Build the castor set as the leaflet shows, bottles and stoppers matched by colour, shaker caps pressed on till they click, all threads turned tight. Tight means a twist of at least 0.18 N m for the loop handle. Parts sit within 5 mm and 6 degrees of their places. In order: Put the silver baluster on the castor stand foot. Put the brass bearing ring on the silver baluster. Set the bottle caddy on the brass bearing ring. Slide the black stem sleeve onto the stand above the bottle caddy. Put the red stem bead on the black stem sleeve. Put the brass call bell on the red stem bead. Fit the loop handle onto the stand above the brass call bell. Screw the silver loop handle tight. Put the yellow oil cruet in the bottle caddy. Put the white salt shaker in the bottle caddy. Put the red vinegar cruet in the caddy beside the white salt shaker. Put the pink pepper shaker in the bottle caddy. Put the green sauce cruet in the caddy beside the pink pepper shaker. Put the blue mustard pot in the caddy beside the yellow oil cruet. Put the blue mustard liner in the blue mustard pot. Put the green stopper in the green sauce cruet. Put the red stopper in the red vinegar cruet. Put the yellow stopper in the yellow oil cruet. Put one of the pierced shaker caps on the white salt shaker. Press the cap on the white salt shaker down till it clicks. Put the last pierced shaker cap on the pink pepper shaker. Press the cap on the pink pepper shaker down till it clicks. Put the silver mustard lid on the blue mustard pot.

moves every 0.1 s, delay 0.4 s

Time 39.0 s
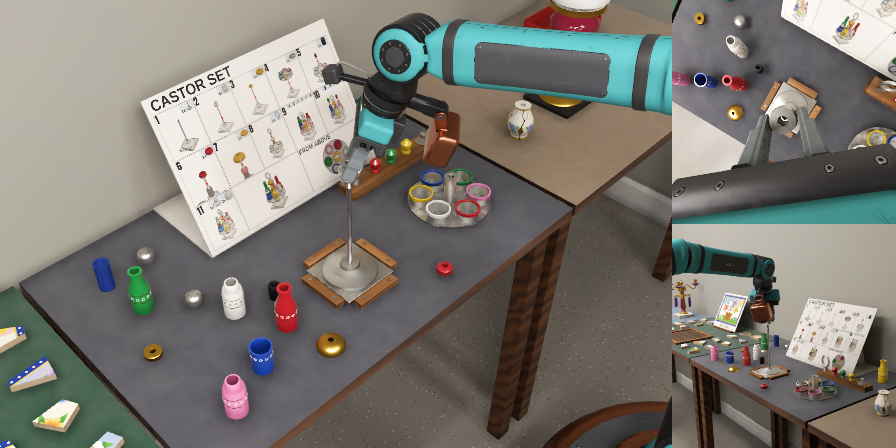C541 R502694502463593503508500600031

R502530500
R502532499
R501534499
R501534499
R501534500
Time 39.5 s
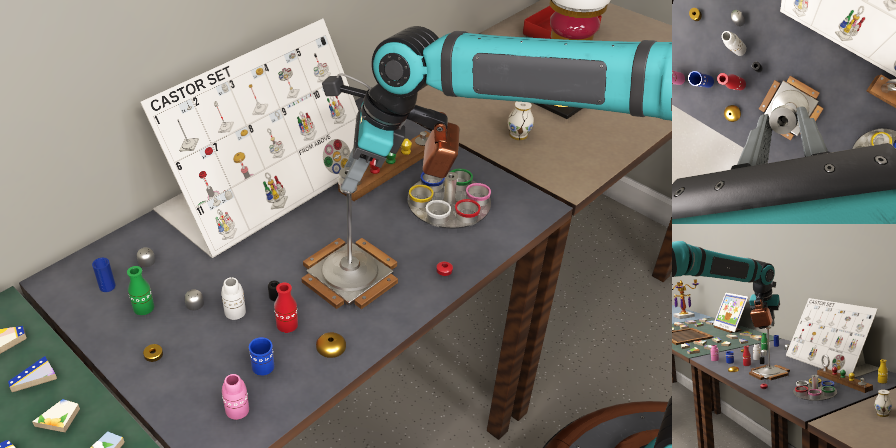C541 R502703502462593503508500600031

R502534500
R502533500
R502534499
R501533499
R501534499
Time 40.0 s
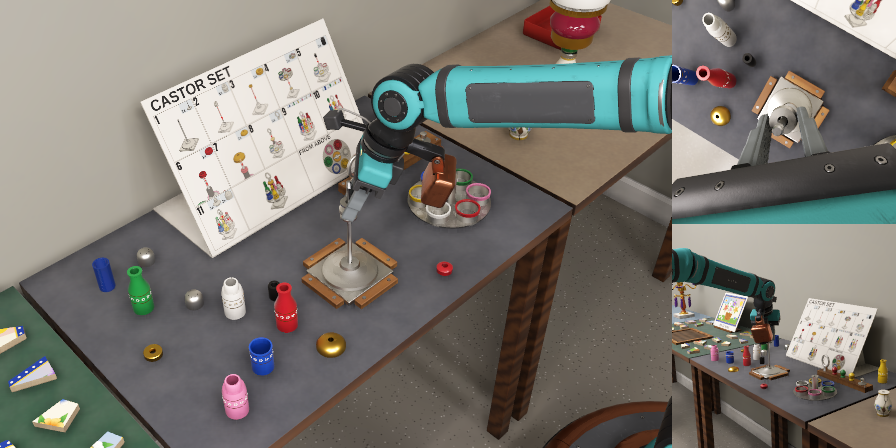C541 R502717502462593503508500600031

R501532500
R502529500
R502521500
R501514500
hold
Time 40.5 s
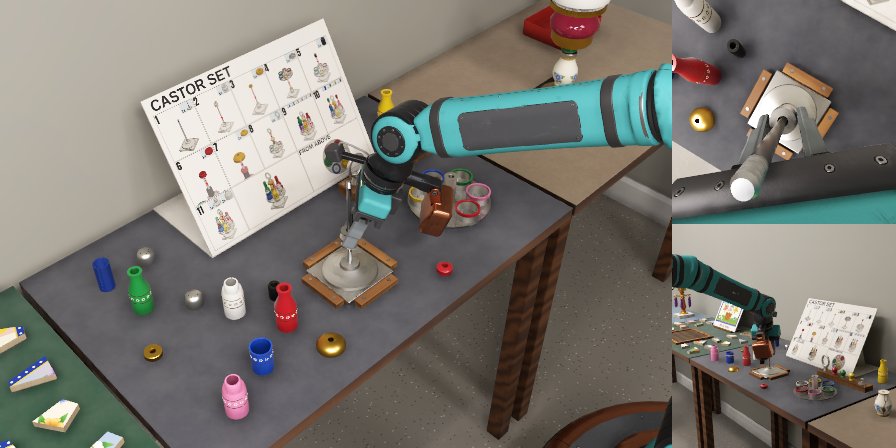C541 R502732501463593503508500600031

R501501499
hold
hold
R501501499500500500510
R501501499500500500509
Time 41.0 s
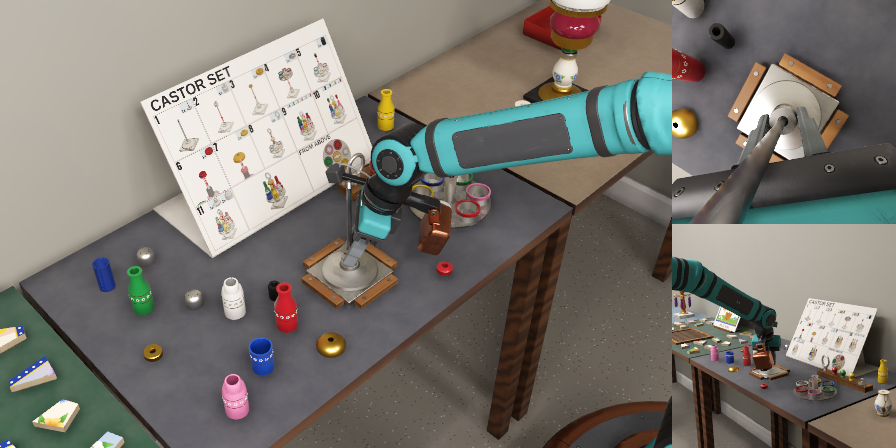C541 R502739502462593503508500600031

hold
hold
R502492500
R502483500
R501467500
R501451500
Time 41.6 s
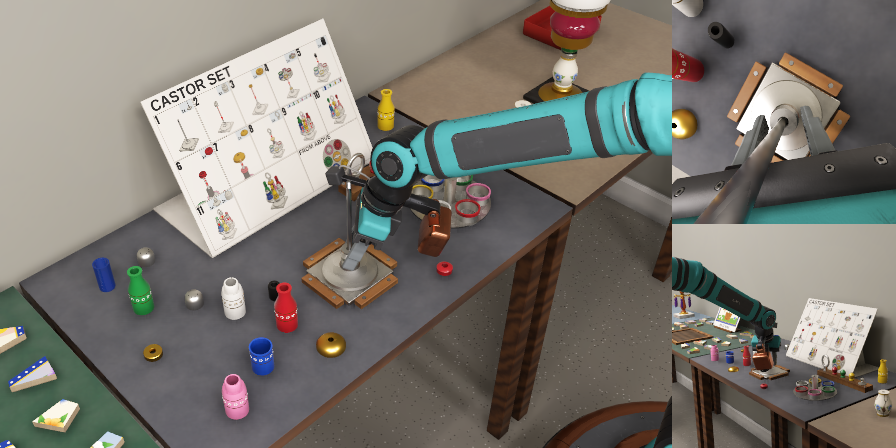C541 R502740502462593503508500600040

R500436500
R501427499
R499426499
R496431498
R486441496
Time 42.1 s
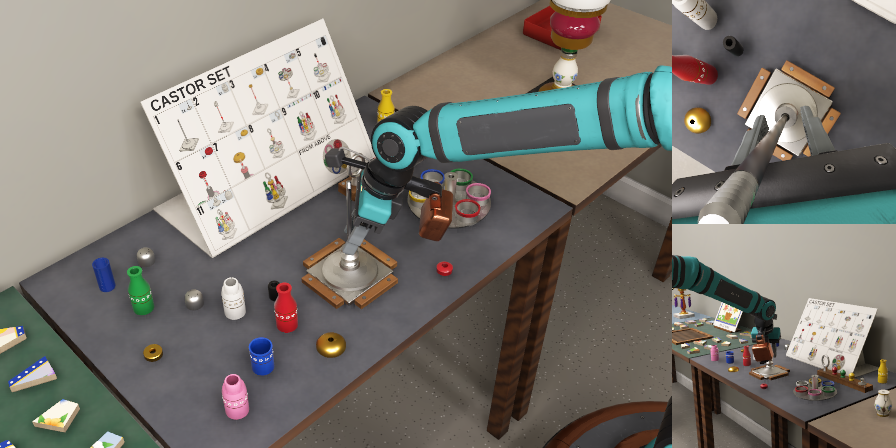C541 R502726502463593503508500600040

R473453493500499500500
R456467488500498500500
R441481484500497500500
R432494480500497500510
R428504478500497500500
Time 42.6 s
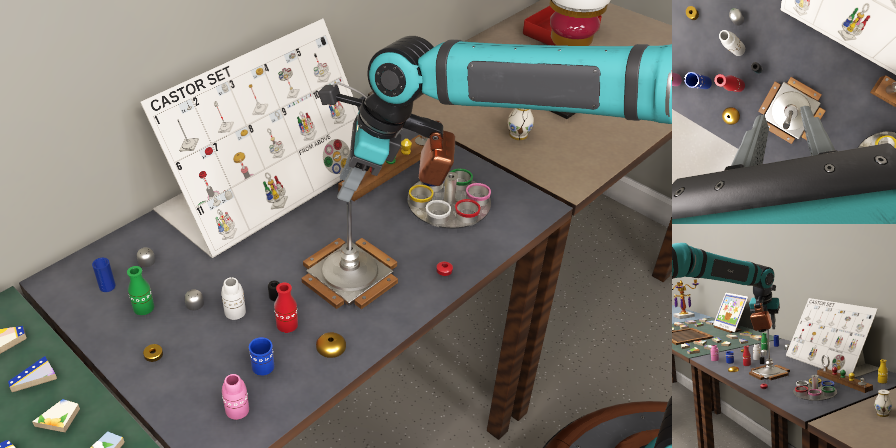C541 R498698501463593503508500600040

R429512476500496501500
R431518475500496501500
R434524474500496501500
R436528473499496501500
R438532472499495501500
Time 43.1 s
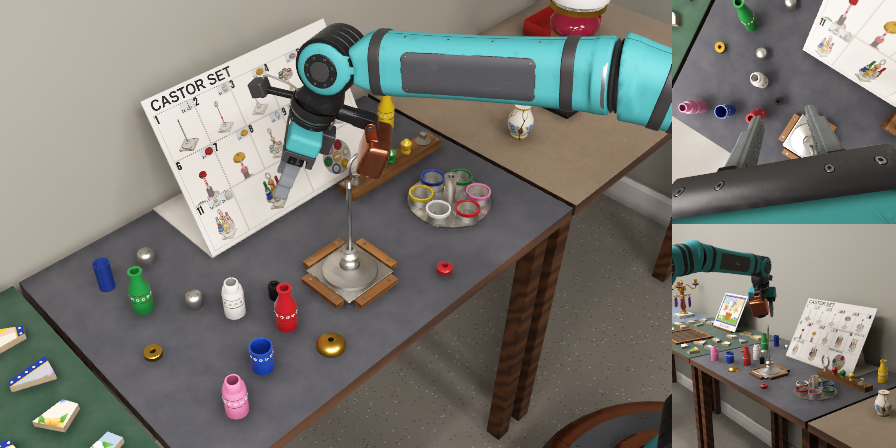C541 R470695493464593502504500600050

R440535471499495501500
R445540469500496501500
R450544466500496501500
R458548464500497501500
R466551461500497501500
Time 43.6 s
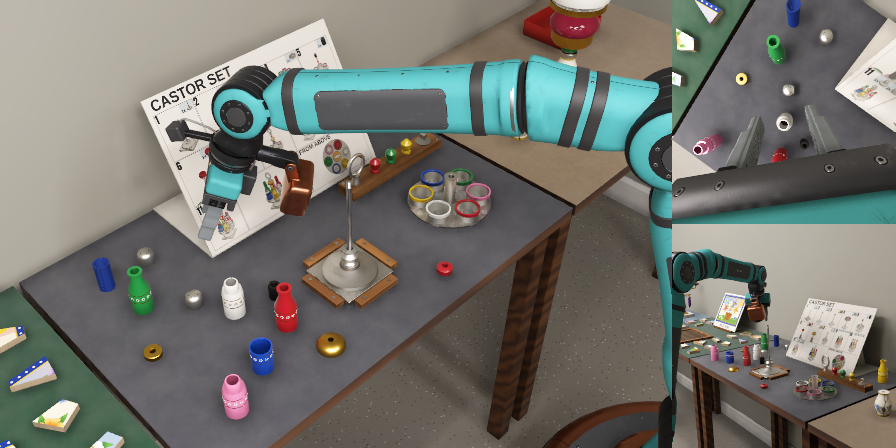C541 R442708482463593499497500600050

R477551462500497501500
R489547464
R499537471
R504526479500499500500
R505515487
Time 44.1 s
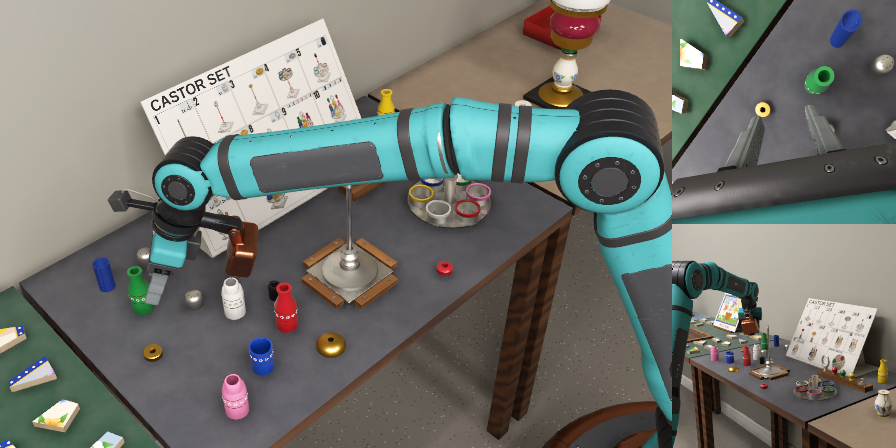C541 R423732465463593497492500600050

R504507494
hold
hold
hold
R500508500
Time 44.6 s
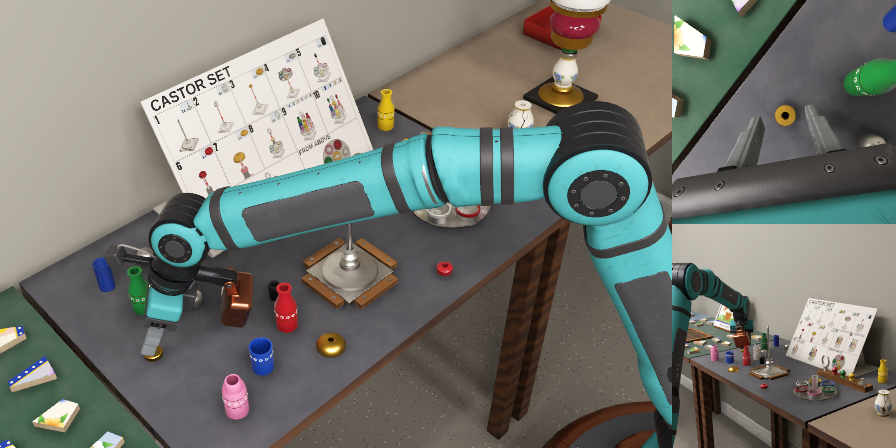C541 R423741458463593497491500600050

R500517500
R500522500
R501518500
R502509500
R502503500500500500460
R501499500500500500460
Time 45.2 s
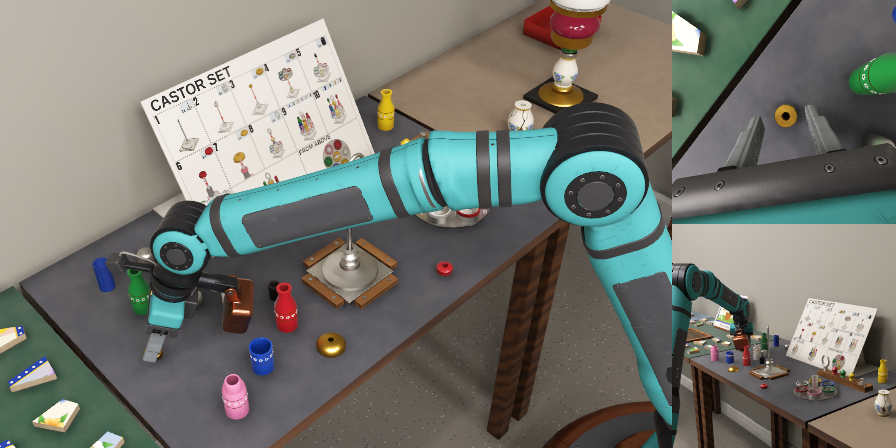C541 R423746458463593497491500600050

R501498500500500500460
R501498500500500500490
R501496500500500500490
R501487499500500500490
R502476500
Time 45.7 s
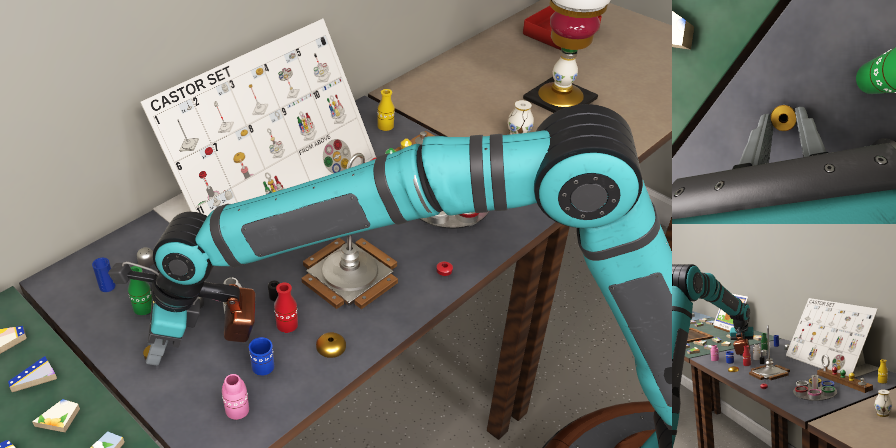C541 R423749458463593497491500600028

R508463503
R517456509
R532451517
R545448525
R555449529
R559451532
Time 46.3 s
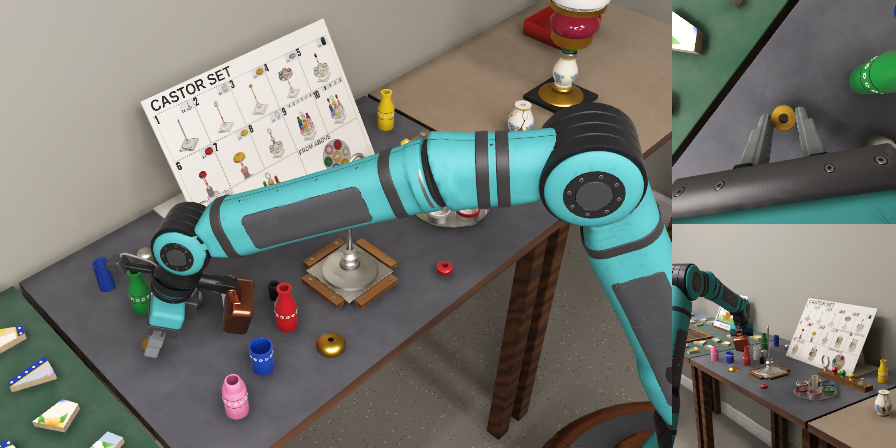C541 R424741459463593497491500600028

R561455533
R563458534
R564460534
R564461535
R565462536
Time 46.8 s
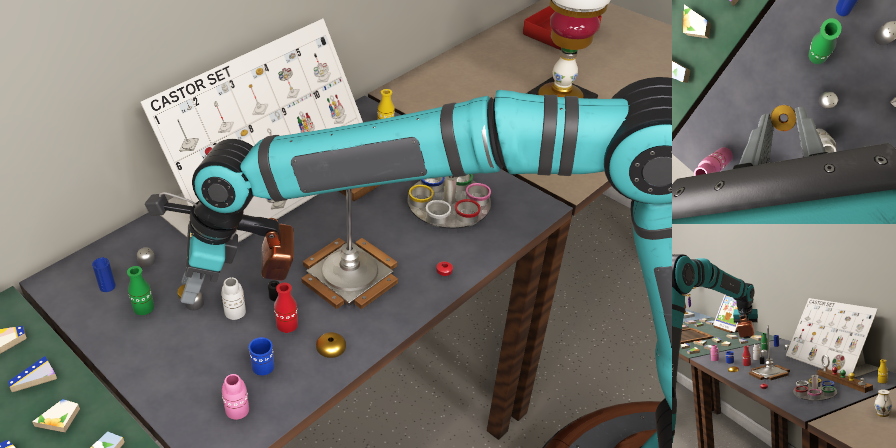C541 R445720470463593496491500600028

R565464536
R567466536
R566469536
R562475534
R554483529
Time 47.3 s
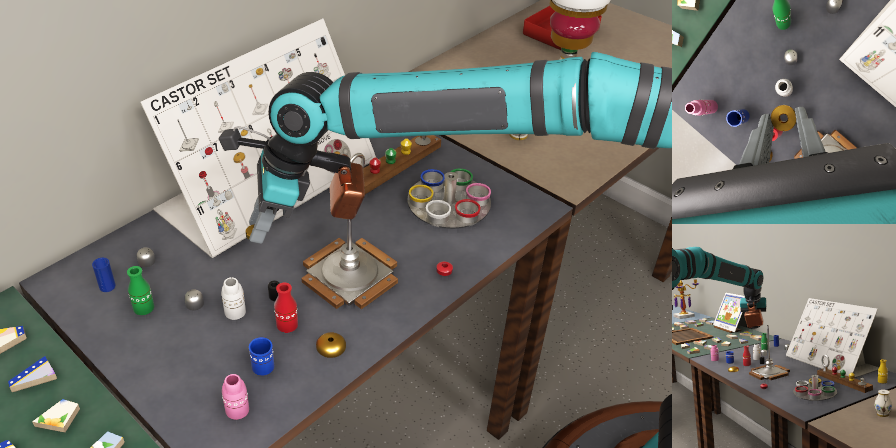C541 R472704485463593496491500600028

R540493522
R527501514
R514503507
R506502502
hold
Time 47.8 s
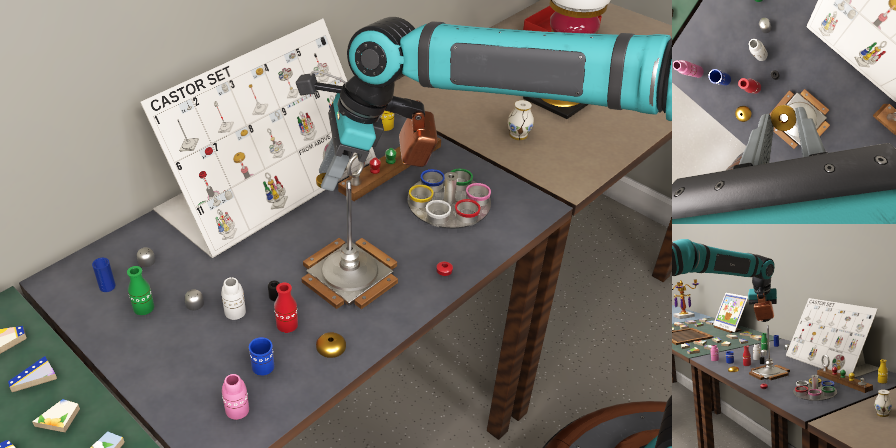C541 R498693499463593496491500600028

R501499500
hold
R501499500
R501502500500500501500
R502505500
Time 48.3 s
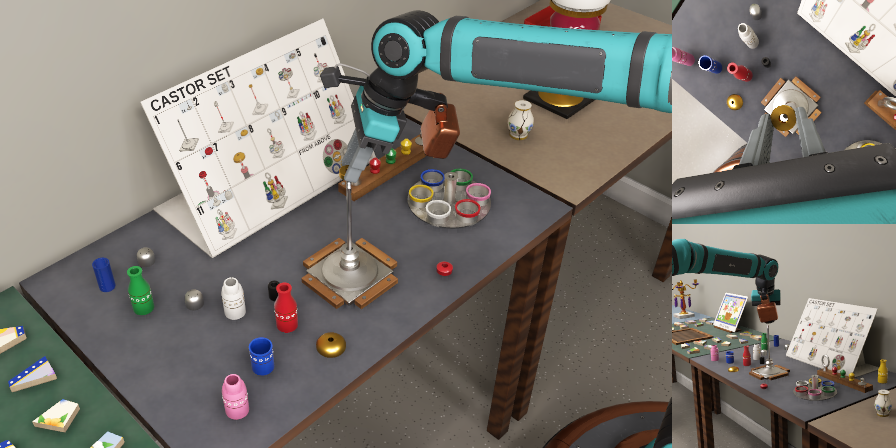C541 R503694501463593497491500600028

R502507500
R502507500
R501509499
R501513499
R501522499
R501529500
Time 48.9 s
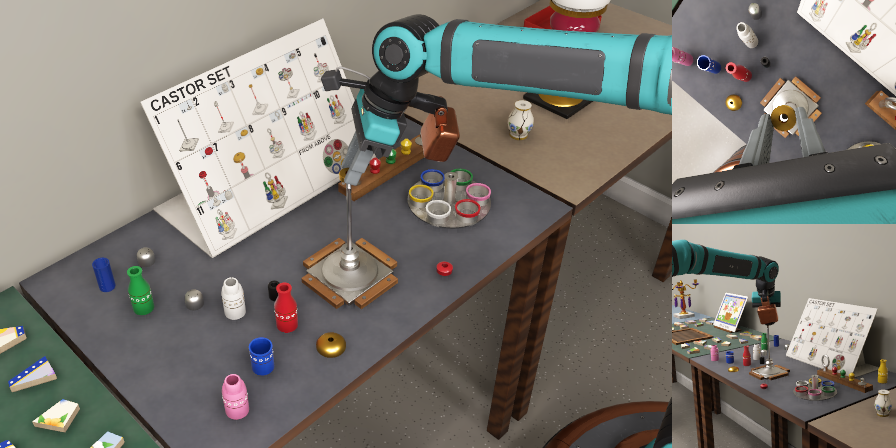C541 R503696502463593497491500600028

R501534500
R502536500
R502536499
R502537499
R501536499
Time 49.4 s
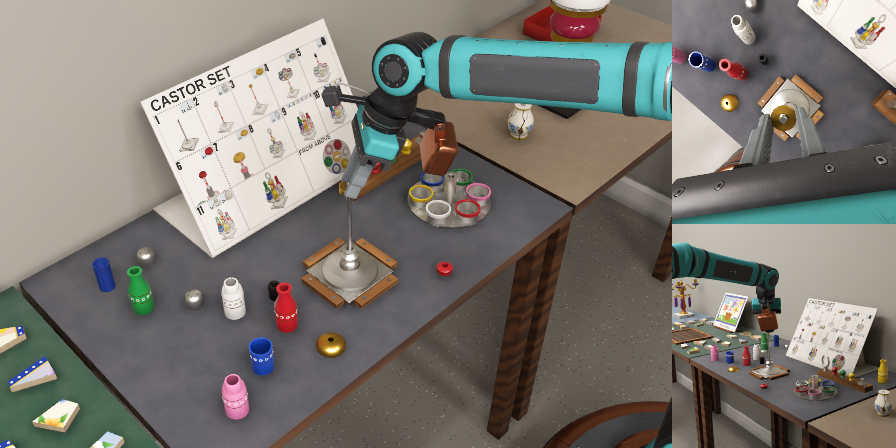C541 R503705502462593496491500600028

R501536500
R501534500
R501531500
R501523499
R502515499
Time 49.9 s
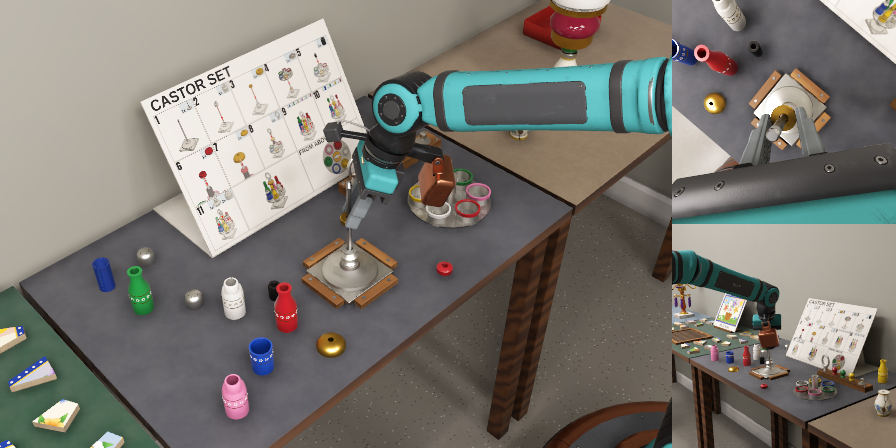C541 R503722501463593496491500600028

R502507499
hold
hold
hold
R501499500500500500510
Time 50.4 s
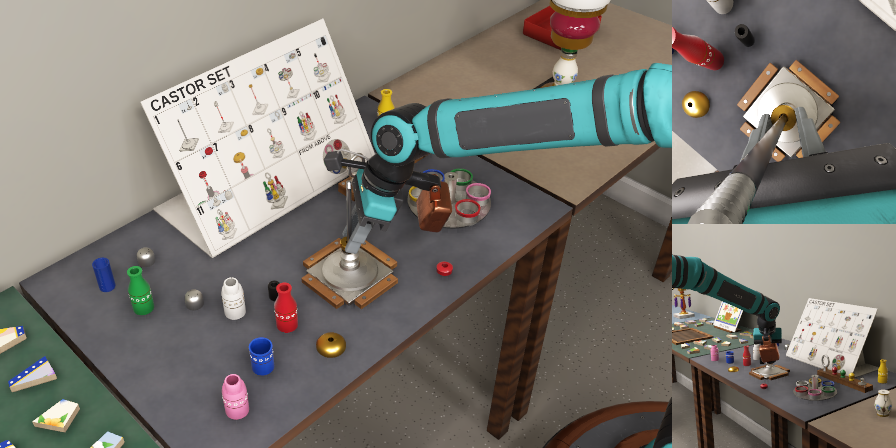C541 R503733501463593497491500600028

hold
hold
hold
R501497500
R505491500
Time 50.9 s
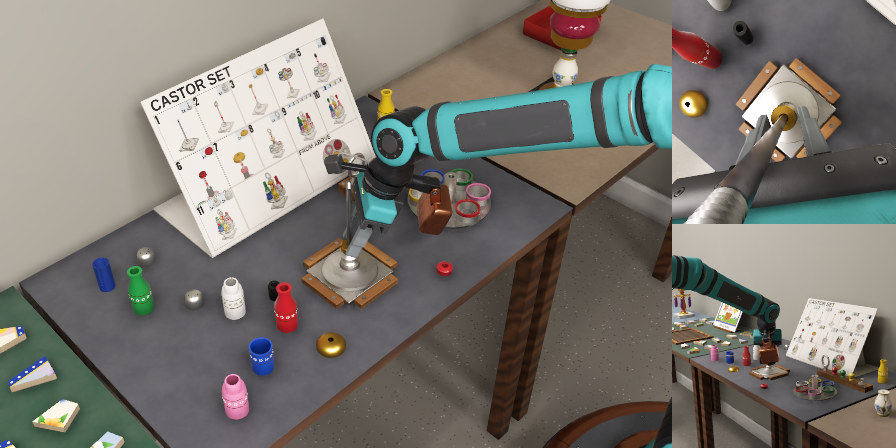C541 R503734501463593496491500600038

R511485502
R528483505500498501500
R545486510500496501507
R561490516500493502500
R570494522499491503500
R573497528499489503500
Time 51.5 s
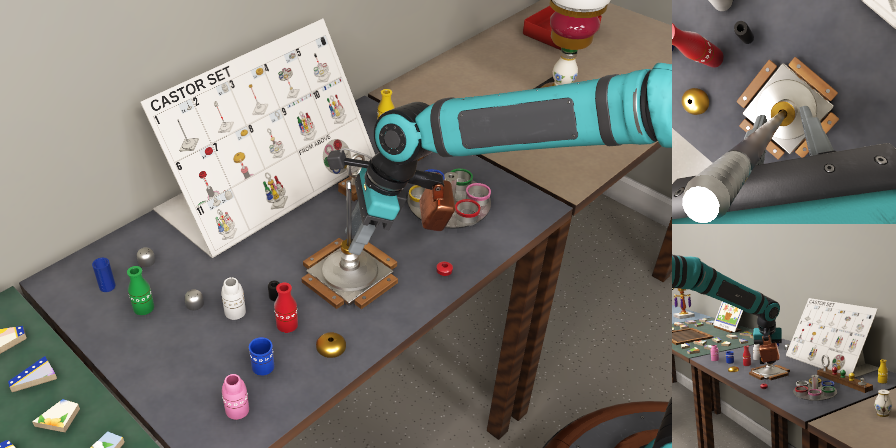C541 R506730502463593496490500600038

R572500533499488503500
R568502541500488503500
R561503550499488503500
R548503560499488503500
R533504566499489503500
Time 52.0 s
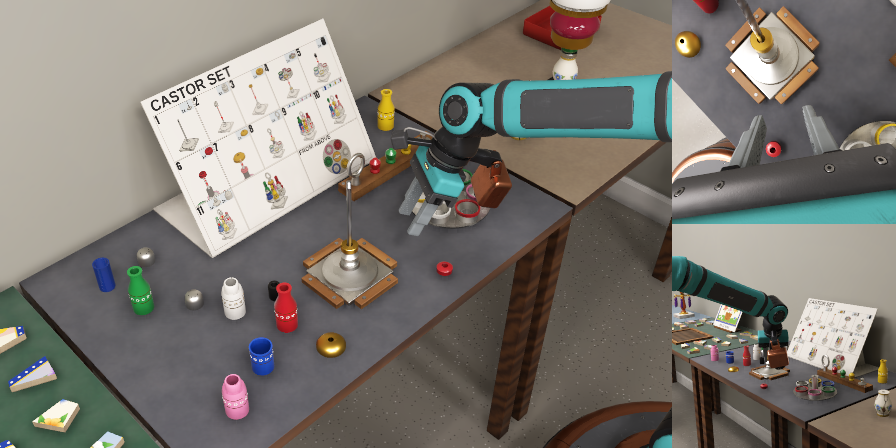C541 R537728513459591489475500597045

R515503565500491502500
R502502559500494501500
R494500544500496500500
R492500530
R495499515
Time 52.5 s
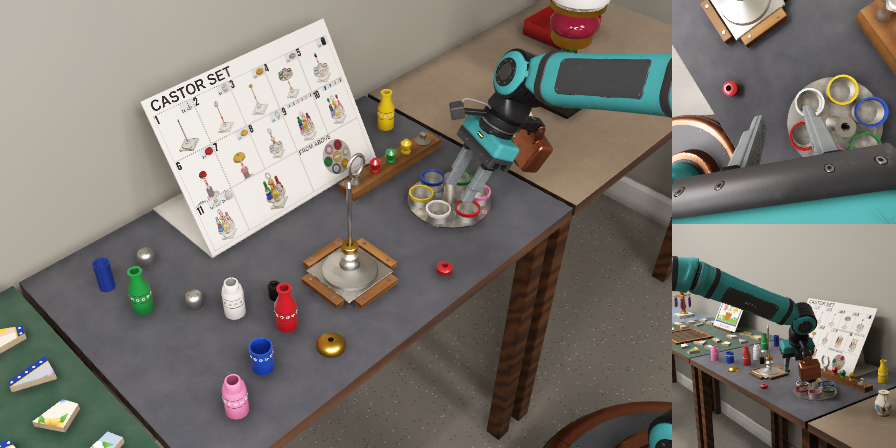C541 R553729536457588482461500592045

hold
hold
R500499500
hold
hold
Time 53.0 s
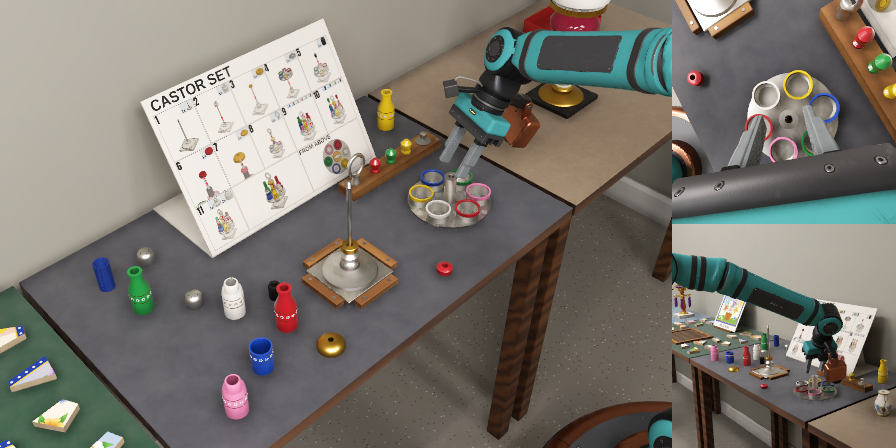C541 R551730549458588480457500591045

hold
R500499499
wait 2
R500507500
R500516500
R500525500
R500527499
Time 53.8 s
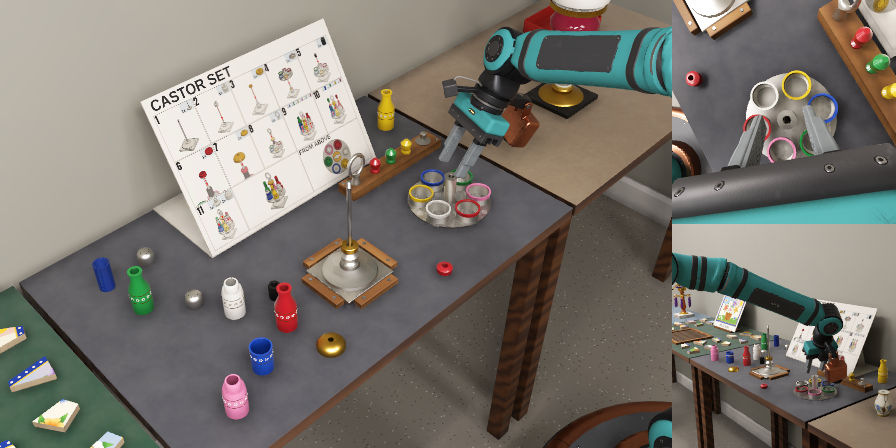C541 R551730549458588480458500591045

R500523499
R500516499
R501508499
R501503499500500500460
R501500499500500500460
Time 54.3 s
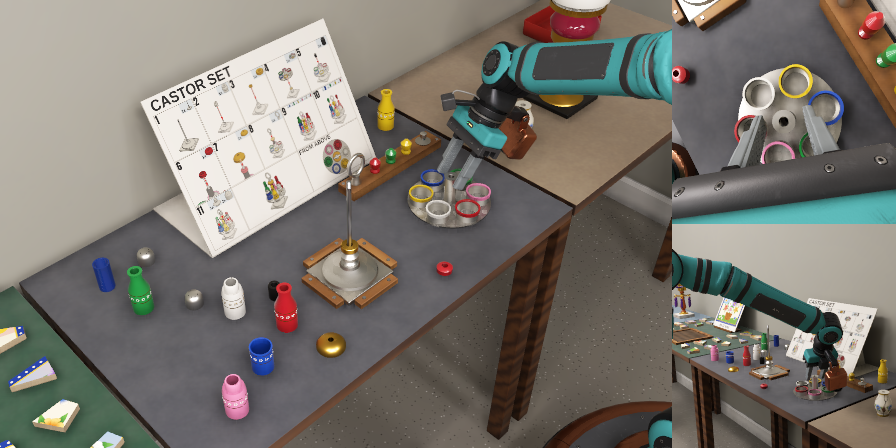C541 R551739550458588480458500591045

R501499500500500500460
R500498500500500500475
R500497500
R500488499
R500477497500498500500
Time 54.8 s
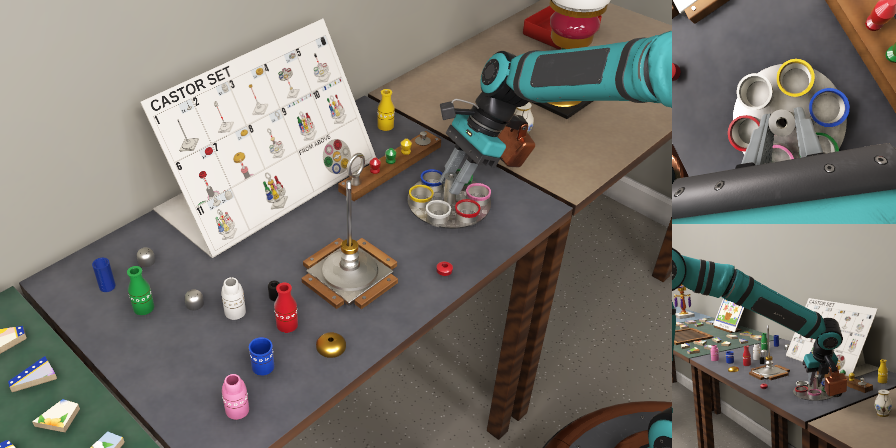C541 R551742550458588480458500591025

R499462492500492501500
R498451486500483501500
R493443475500469501500
R489440464500458501500
R486442455500449501500
R485447452500445501500
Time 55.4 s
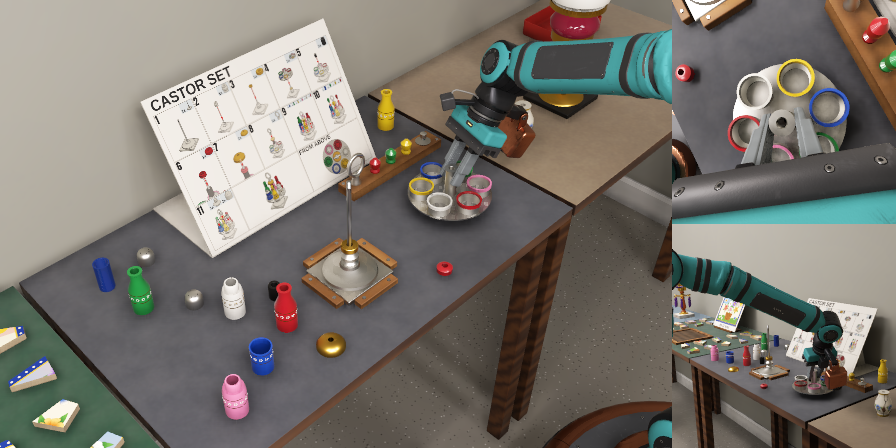C541 R550732547459588476450500587025

R483452451500443501500
R482457452500442501500
R481461452499442501500
R480463453499442500500
R478465453499443500500
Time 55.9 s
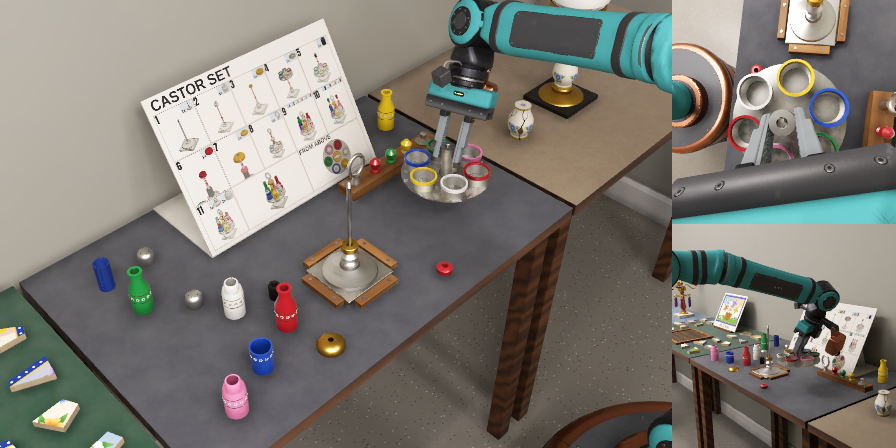C541 R545709530485588456405500532025

R477466452500443500500
R474467451499443501500
R470468452499443501500
R463471455499446500500
R458475461499449500500
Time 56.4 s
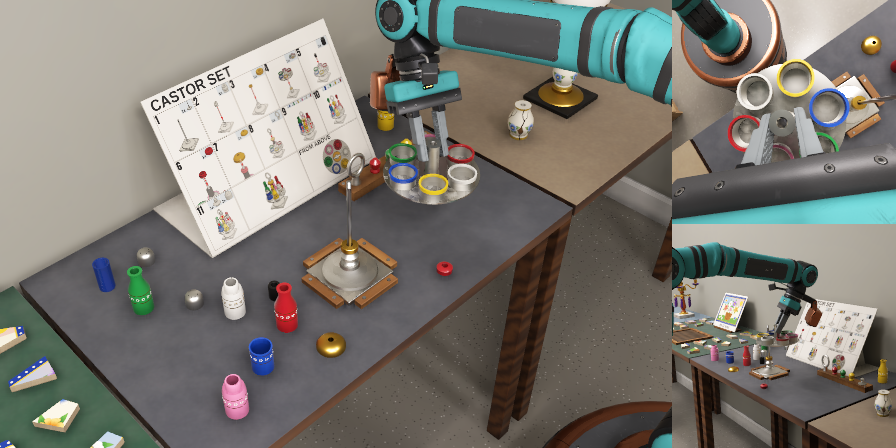C541 R535695510524588460414501449025

R454482476499456500500
R454490493499463500500
R458499512500470500500
R464505523500476500500
R474506525500484500500
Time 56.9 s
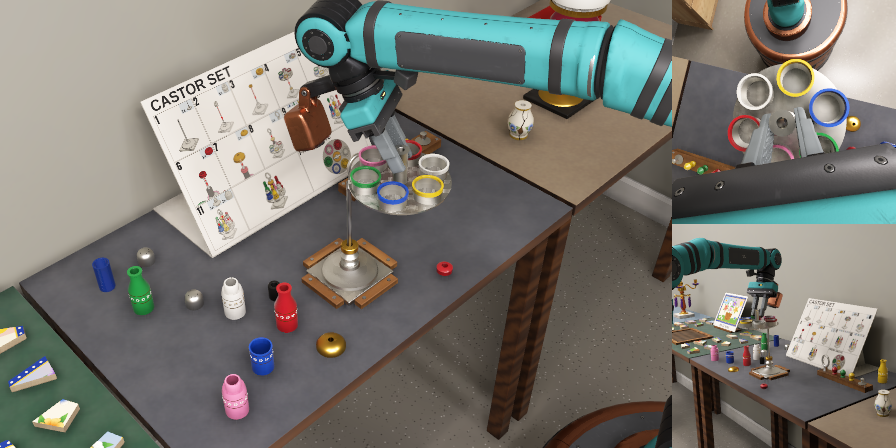C541 R519684492546588490478500402025

R484505521500492500500
R493502513
hold
hold
hold
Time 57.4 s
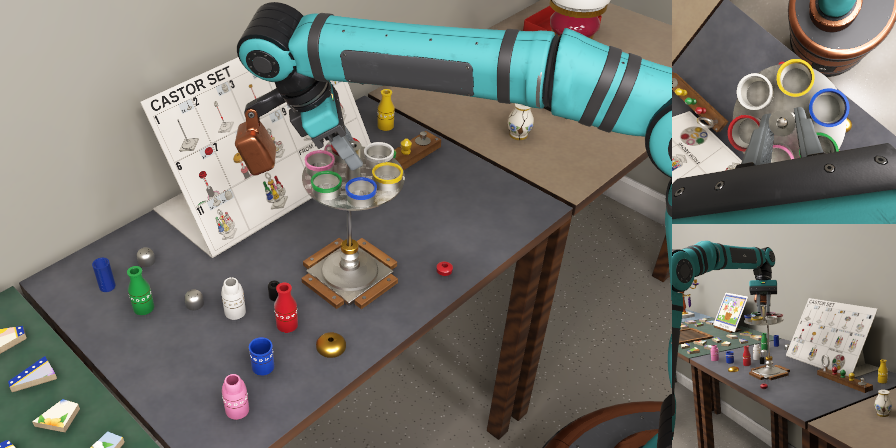C541 R504686500547588505512500401025

hold
hold
hold
R502497500
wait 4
R502500499
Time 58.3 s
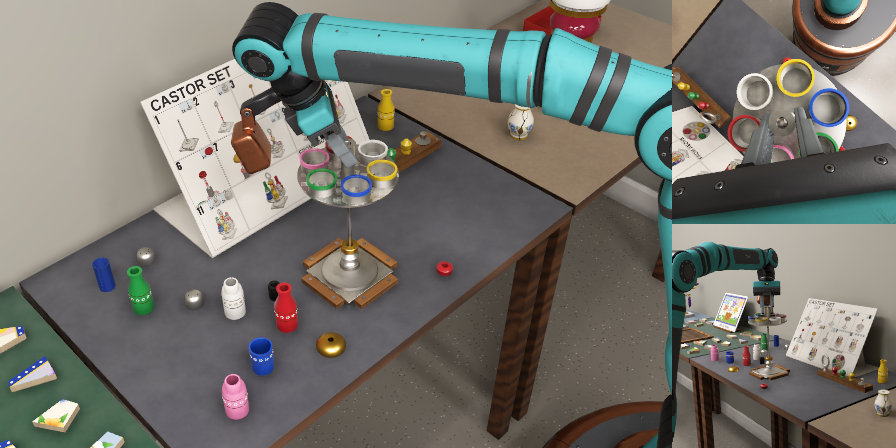C541 R504686502546588505512500401025

R502503499500499500500
R502505499
R501505499
R501506499
R501509499
R501517499
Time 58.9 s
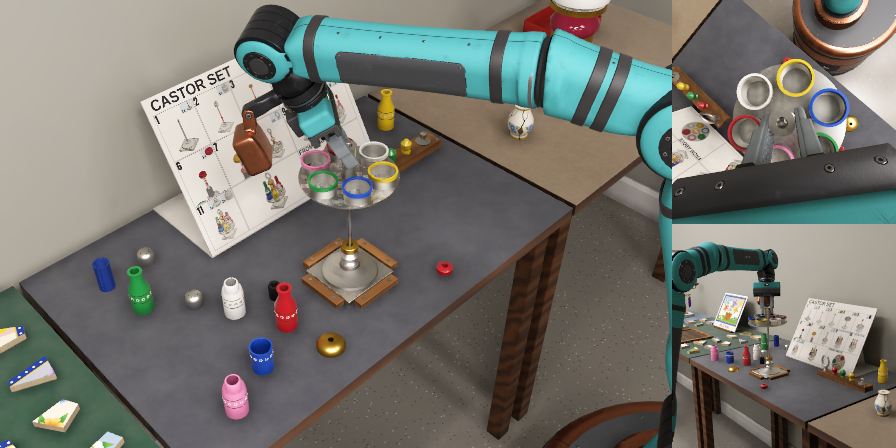C541 R504689501546588506513500401025

R501524499
R501530499
R501533499
R501533499
R501533500
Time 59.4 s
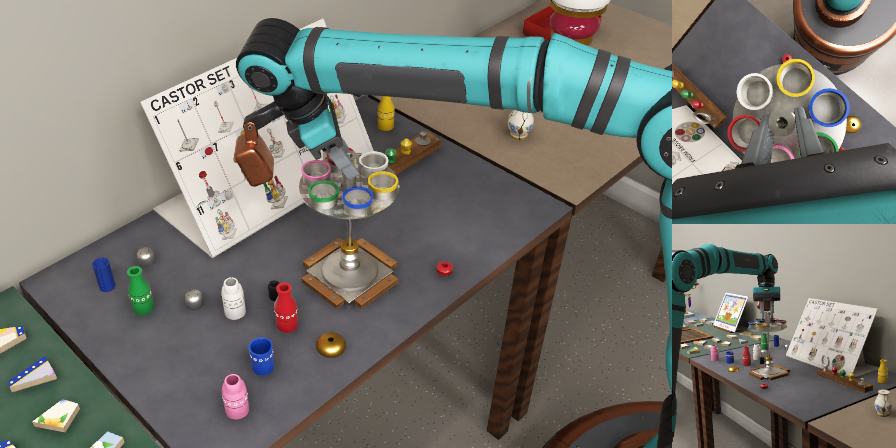C541 R504695501546588506513500401025

R501533500
R501533500
R502531499
R501527499
R501520499
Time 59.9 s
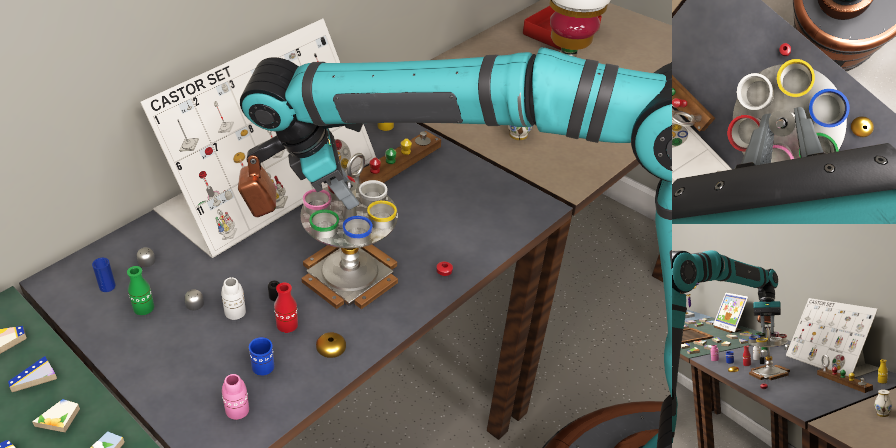C541 R504711502546588506513500401025

R501512499
R501505499
hold
hold
hold
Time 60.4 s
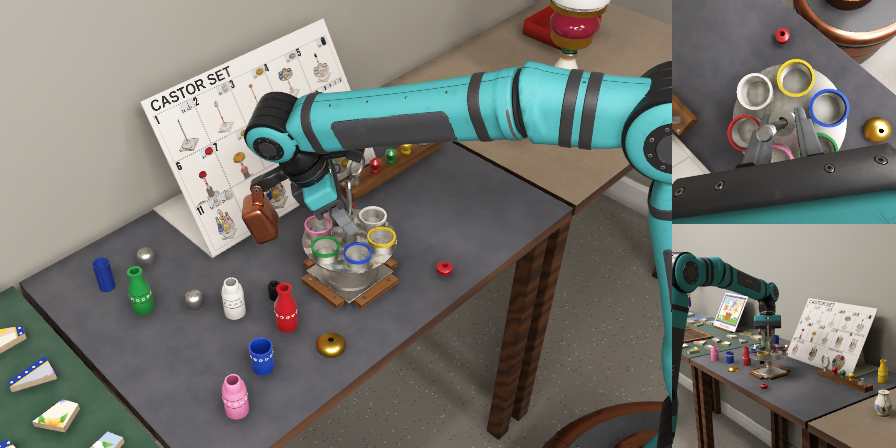C541 R504723501546588506513500401025

R502498500500500500510
R502498500500500500508
hold
hold
R501498499
R501489499
